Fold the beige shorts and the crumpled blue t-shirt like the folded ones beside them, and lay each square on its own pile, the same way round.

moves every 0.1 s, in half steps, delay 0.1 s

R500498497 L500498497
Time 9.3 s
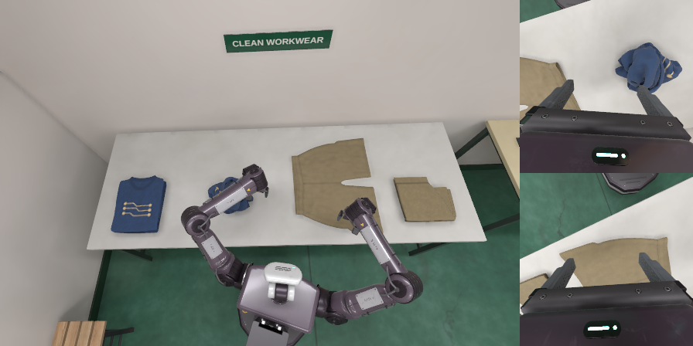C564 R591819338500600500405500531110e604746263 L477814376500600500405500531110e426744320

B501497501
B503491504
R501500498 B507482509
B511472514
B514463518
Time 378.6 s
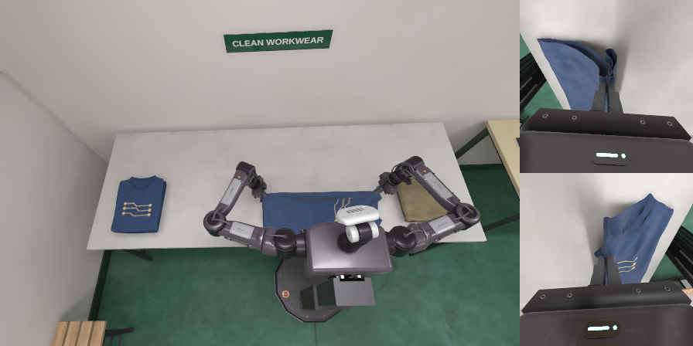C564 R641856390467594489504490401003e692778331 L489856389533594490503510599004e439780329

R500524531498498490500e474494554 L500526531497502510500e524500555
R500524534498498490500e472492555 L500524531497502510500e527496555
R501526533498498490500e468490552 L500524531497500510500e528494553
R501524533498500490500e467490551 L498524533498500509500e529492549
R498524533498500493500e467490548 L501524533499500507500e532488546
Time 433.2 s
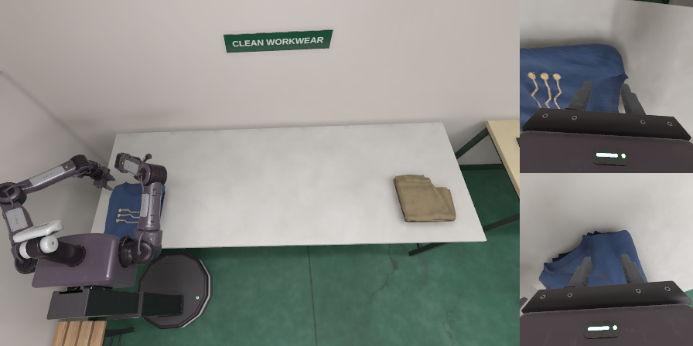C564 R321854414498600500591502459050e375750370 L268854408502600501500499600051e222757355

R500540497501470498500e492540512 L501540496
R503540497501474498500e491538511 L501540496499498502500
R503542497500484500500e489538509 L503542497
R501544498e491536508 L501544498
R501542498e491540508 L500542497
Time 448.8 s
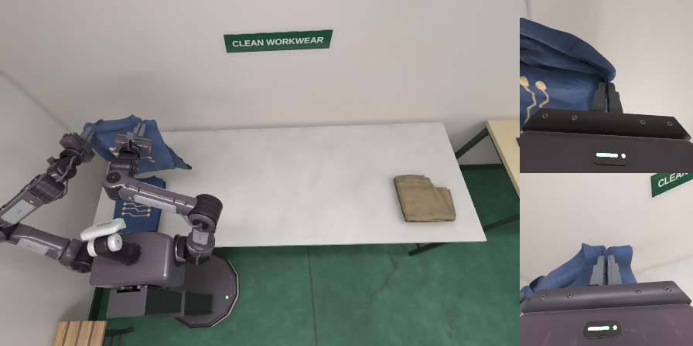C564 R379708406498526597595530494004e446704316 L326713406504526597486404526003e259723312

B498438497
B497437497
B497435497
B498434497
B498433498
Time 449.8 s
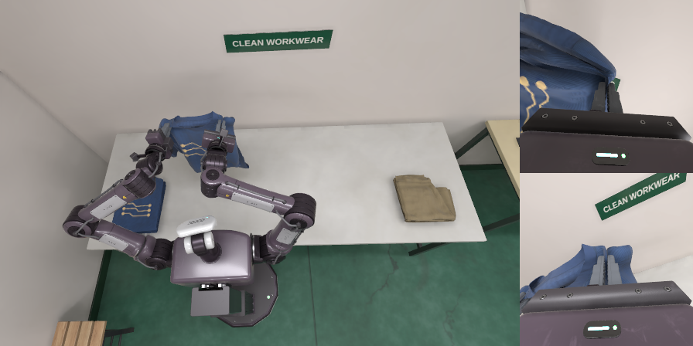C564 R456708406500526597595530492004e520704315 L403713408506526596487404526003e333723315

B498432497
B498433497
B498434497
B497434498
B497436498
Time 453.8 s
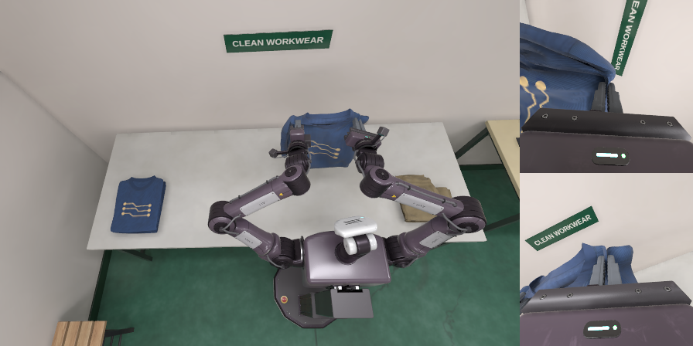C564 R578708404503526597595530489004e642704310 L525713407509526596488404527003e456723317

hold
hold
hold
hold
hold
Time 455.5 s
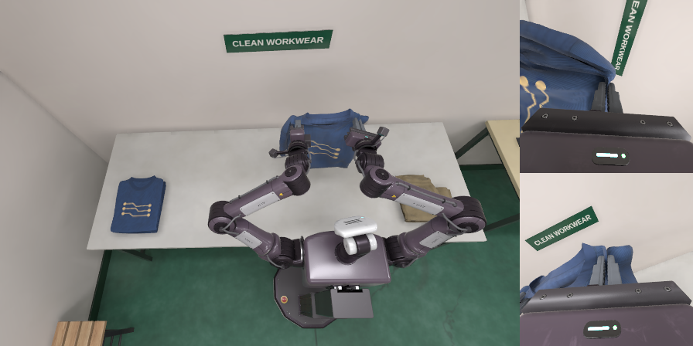C564 R578708404503526597595530489004e642704310 L525713407509526596488404527003e456723317

R507514498500504500500 L507514504500504500500
R508518499500504500500 L509518505500504500500
R510524498500504500500 L508524507502504501500
R513528498502506501500 L510526506502506501500
R513530498502506501500 L513530509500506500500
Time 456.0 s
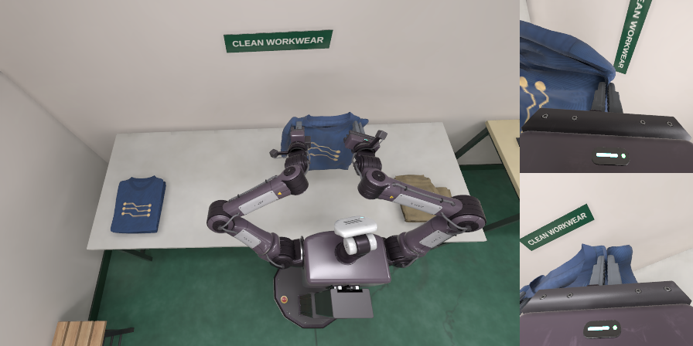C564 R579714404506526596594530486004e643704311 L527719409513526596489404527003e454725318

R514532499500506500500 L515532513500506500500
R517536502500508500500 L518536516500508500500
R519540503500508500500 L520538517502508501500
R519542503499508502500e496500507 L521540521499508502500e497514513
R523542504495510503500 L524542524496510502500e500510516
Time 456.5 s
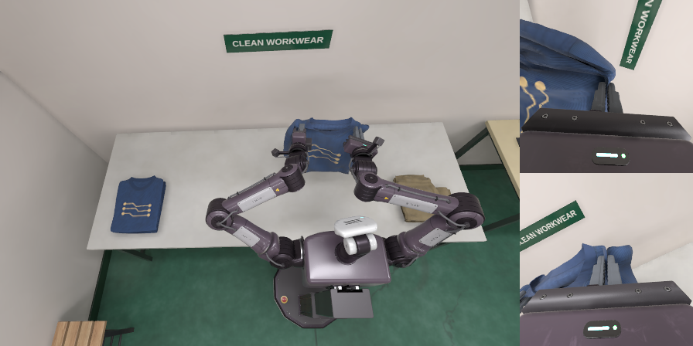C564 R583724405512526596593530480004e643705313 L531729414520526594491405528003e452730322

R525540505493510502500 L528540526496510502500
R523538510493508502500 L528540529496510502500
R525538514495508503500 L529538530495510503500
R527538515496510502500e492500506 L531536532495510503500
R527536515496510502500e485494495 L531536532494510500500
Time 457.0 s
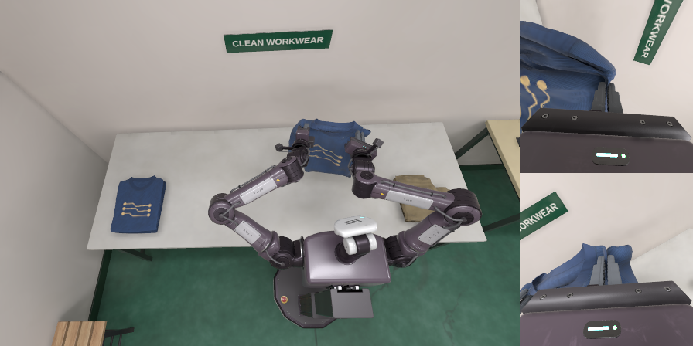C564 R589736409520532593590531470004e643706316 L538741423528532591496406534003e453733328

R525534514495508503500e490498505 L529534530494510500500
R527534515493508502500e496504517 L531532532496510502500
R527536518494508500500 L531534535496510502500
R526536519496508502500 L531536535495510503500
R526536519495510503500 L531536532495512503500
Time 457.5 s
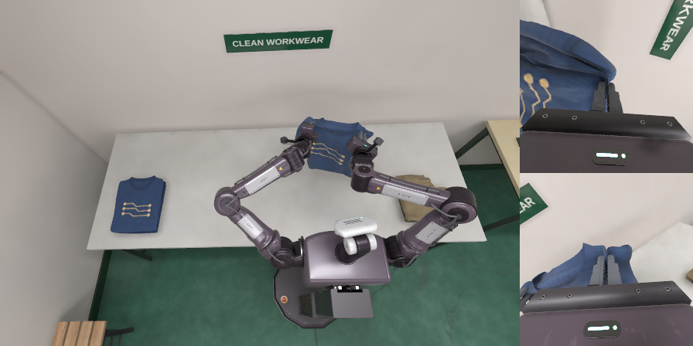C564 R596746414526537589587530462004e641706318 L547751433536537586501408540003e457735336

R527536518495510503500 L529536530496510502500e519506527
R525536517494508500500 L528538529496510502500
R525538514494508500500 L529538528495508503500
R524538515495506503500 L528538526495506503500
R524540515495504503500 L526540528496506505500
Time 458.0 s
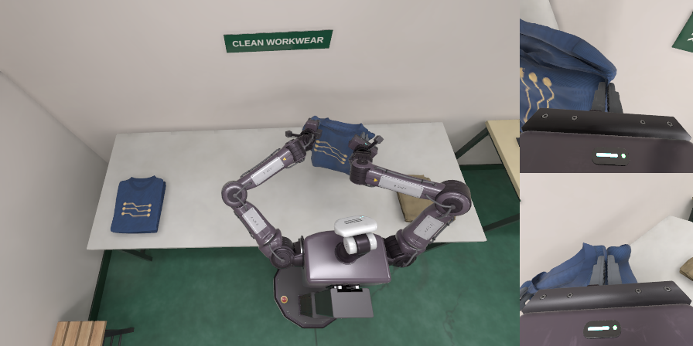C564 R603757420532542585584529453004e641708325 L555762443543543580507411544003e463737344

R524540515493504502500 L526540528496506505500
R524542515493506502500e500512521 L526540525496506505500
R524540515495504503500e499512520 L526540525496504505500
R521540515496504502500 L523542525495504503500
R522542514494504500500 L524540524496506505500
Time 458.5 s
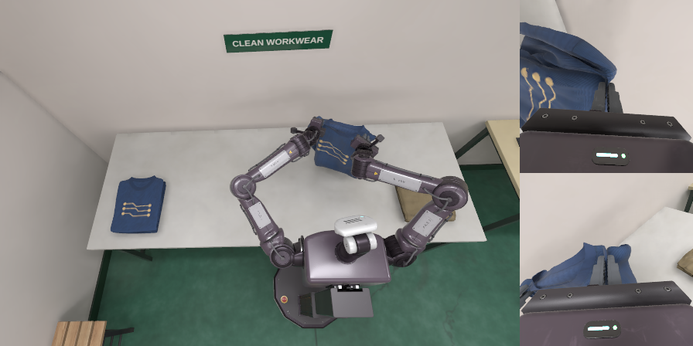C564 R609769426534548581581528449004e642711330 L562774451545548575513413548003e470740351

R523544517493504502500 L526542525496504505500e539508525
R523542517493504502500 L526542525496504505500
R523540517493504502500 L524540524496506505500
R521542515495504503500 L524542524496506505500
R521542515496504502500e510528532 L524542524496504505500
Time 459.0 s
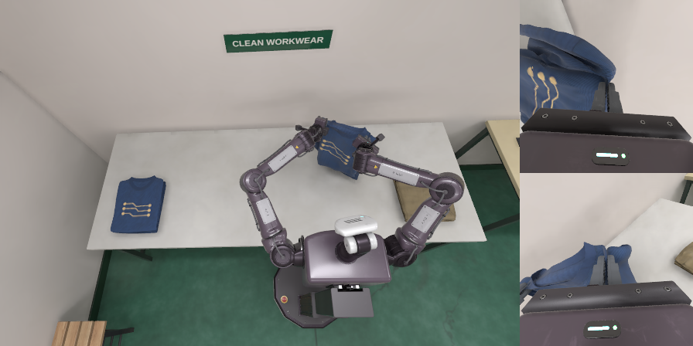C564 R615782431536554576579526444004e644716336 L569786459547553570519416551003e479743358

R523542517494504500500e507528532 L523544522493504505500
R523544517493504502500e502524528 L523544522495504506500
R520544517495504503500e499522526 L523542522496504505500
R520542514496504502500 L521540521497504503500
R518536513494504500500 L518540518497504503500
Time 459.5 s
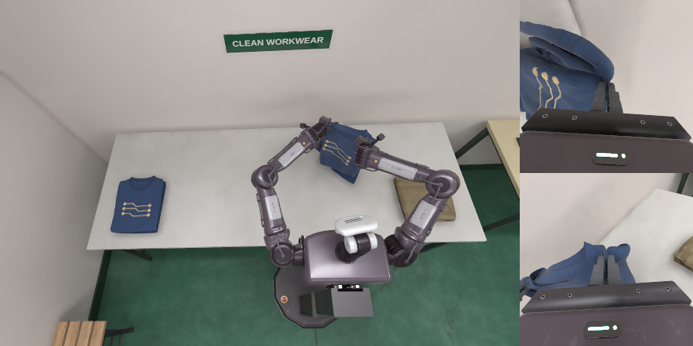C564 R621794437537559572576525440004e646722343 L577799466548559565525420554003e491748364

R516534512494504500500e505528525 L518536516496504505500
R514532512496504502500e508530525 L517530514496504505500
R514528512496502502500e509532523 L514526512497504503500
R511524509496502502500e511534520 L511524509499502502500
R509518505e506528518 L508522507499502502500
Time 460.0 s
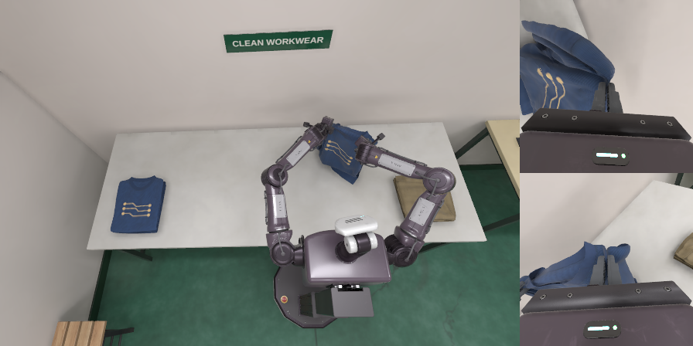C564 R626804441538563568575522437004e648729348 L582809471548562562529422556003e501754368

R507516504497502500500 L506516505499502502500
R505512504 L505512504499500502500
R502508501 L504510501499500502500
R501504498500502500500 L500504500
hold
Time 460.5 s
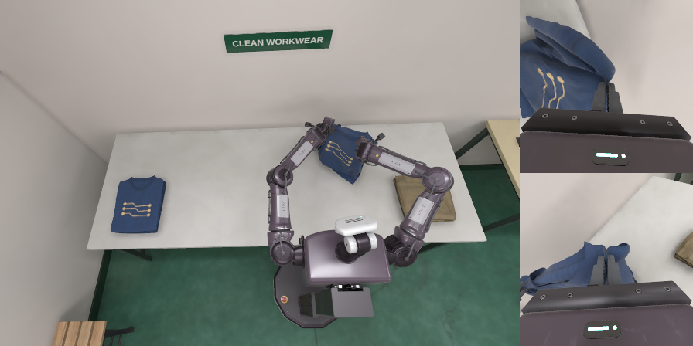C564 R627808443539564566574522436004e650733350 L584813473548564560531424557003e506758369

hold
hold
hold
hold
R495496496 L493496496
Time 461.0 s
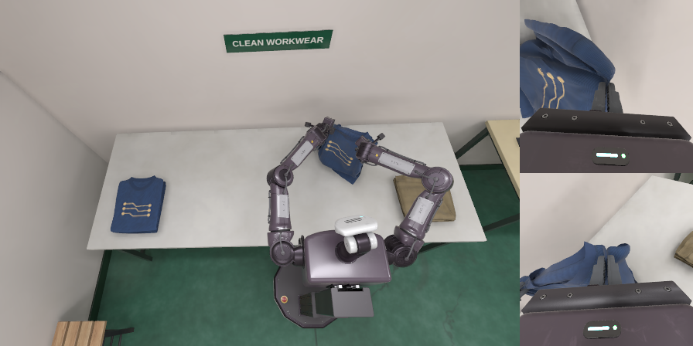C564 R628808443539564566573522436004e650733351 L584813473548564560531424557003e507758369

hold
hold
R498498496
hold
hold
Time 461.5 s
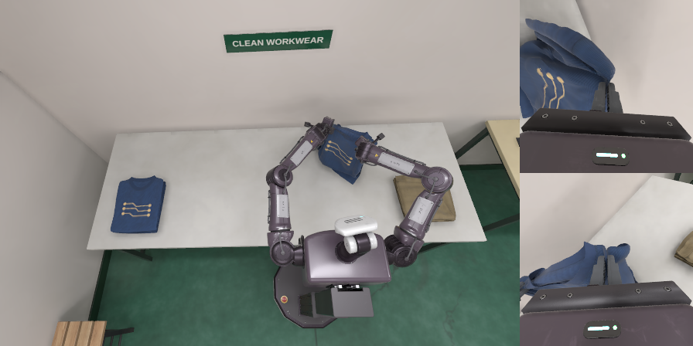C564 R627808443539564566573522436004e650733351 L583813473548564560531424557003e506758369

hold
hold
hold
hold
hold
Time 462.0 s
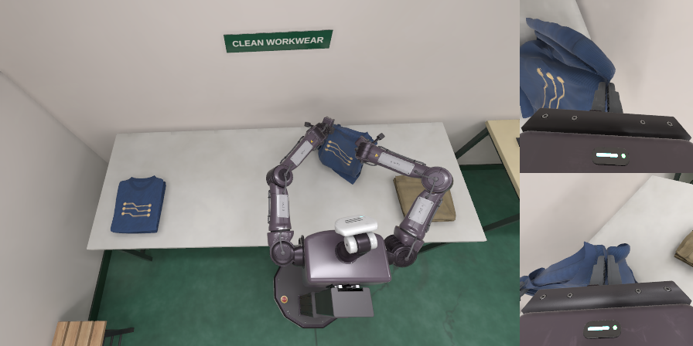C564 R627808443539564566573522436004e650733351 L583813473548564560531424557003e506758369

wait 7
L498498496500500500521
hold
hold
hold
hold
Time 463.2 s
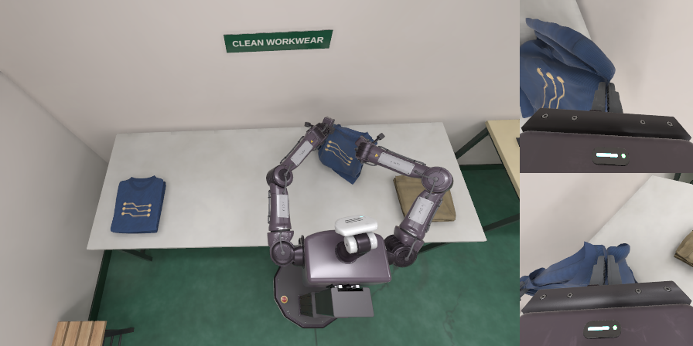C564 R627808443539564566573522436004e650733351 L584813473548564560531424557010e506758369

hold
L498498496500500500526
hold
hold
hold
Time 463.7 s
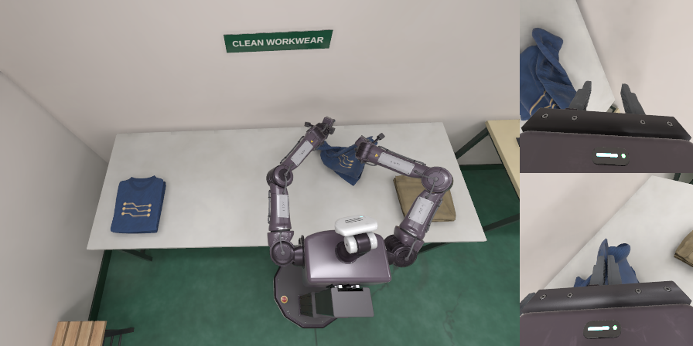C564 R627808443539564566573522436004e650733351 L584813473548564560531424557050e506758369

hold
hold
hold
hold
hold
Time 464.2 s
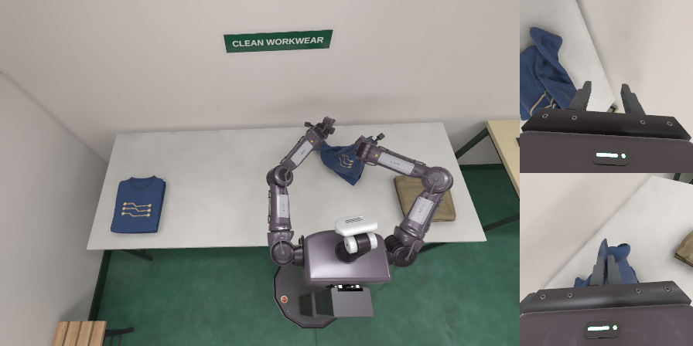C564 R627808443539564566573522436004e650733351 L584813473548564560531424557050e506758369

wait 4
L492490491
L486480485
L481468479
L477464472
L471460467
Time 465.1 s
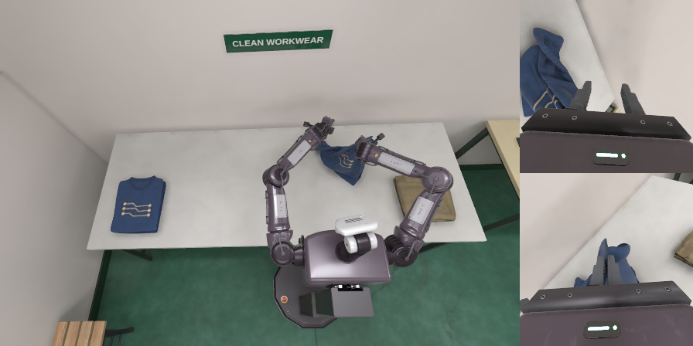C564 R627808443539564566573522436004e650733351 L581808470548564560531424557050e502755368

R497496497 L466464460e458468485
R497496497500498506500 L462476452495500503500e459470483
R494498498501496511500e530518496 L459494444491498508500e463478484
R496496499501494517500 L457508437487494510500e467480483
R499496502501494520500e543524487 L455516432484494513500
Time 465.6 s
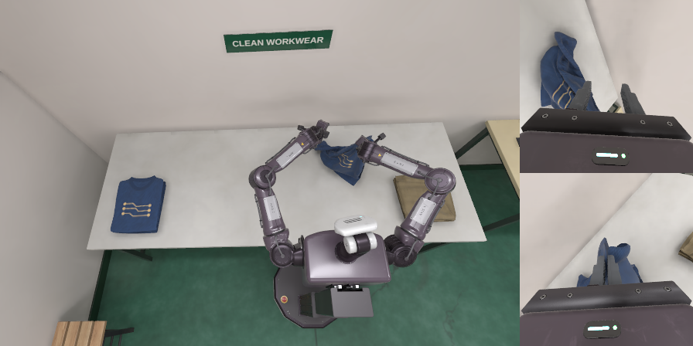C564 R626808443533566567573526438004e653734350 L571803458545568558533427561050e489747363

R497492503502494523500 L452522430481494513500
R497494503502494523500 L451528429481494513500
R496494505502494523500 L453534426480494514500
R496492505502494523500 L456534425480492514500
R497490503502494523500 L465536425481492513500
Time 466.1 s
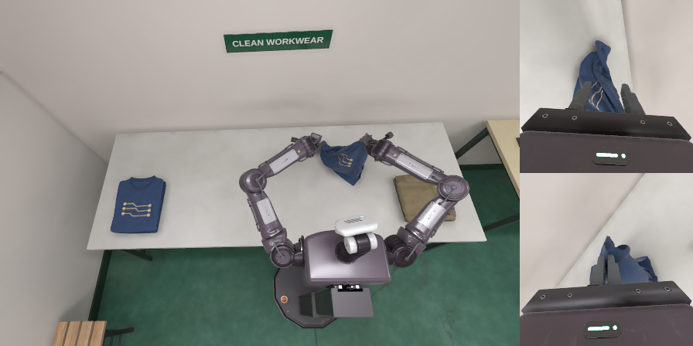C564 R626807445515570569570542442004e665739344 L558810438532582547536443574050e479742358

R497492500502492523500 L472536426483494514500
R496494499500492521500 L480536428481492513500e508492499
R496492499499494523500 L490536428480490511500e516492503
R494492500496496523500 L495538429480490511500e519500508
R494494500493494523500 L498540432479488509500e519504511
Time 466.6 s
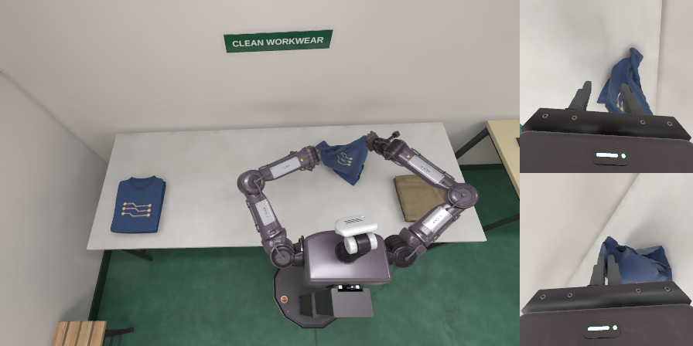C564 R625805446495572570563556446004e673745339 L553820419518592534535462585050e478740356

R494494498492494525500 L499542433479488509500
R494492498492496525500 L501544432478488507500
R494494498493496523500 L503546432478486507500
R494494498493494523500 L506548431479488509500
R493492496493494523500 L509546437482488508500
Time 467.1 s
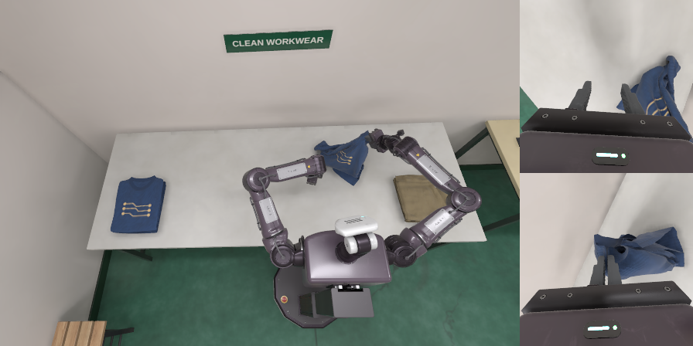C564 R624805446476574563552565444004e677749336 L553833400508598516526483595050e482742359

R494492495495496522500 L513544442484490507500
R495494496496498517500 L512538452485492505500
R494494498497498513500 L513530461488492505500e528514513
R494496498497498510500 L510524469492494503500e525510511
R495496496498498509500 L505516478493496502500
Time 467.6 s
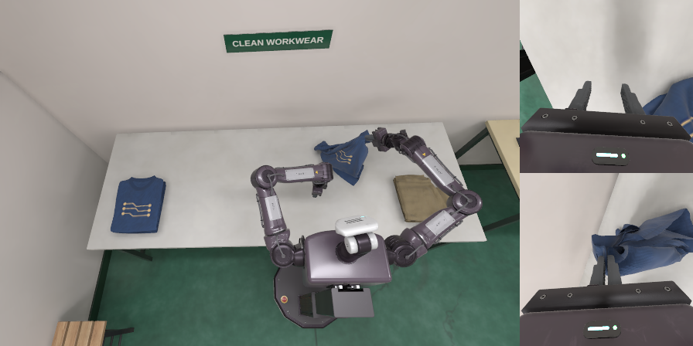C564 R623803446461571558542570442004e679752335 L557844387501600502518498598050e490747364

L502508489
hold
hold
hold
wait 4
L498500499 B502498500
